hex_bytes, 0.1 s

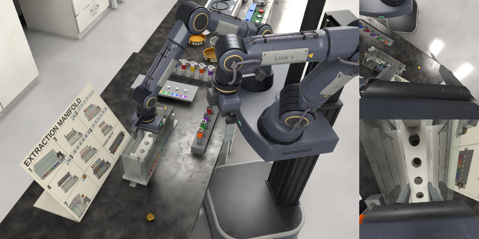R -119 1030 900, 0 100 0, -94 0 34, 43. L 118 683 664, 0 100 0, 18 0 -98, 110. Base. Camera 1115, 0 71 70, 100 0 0

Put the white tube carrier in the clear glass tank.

8028098057E580180083B800800800800800800000800800800
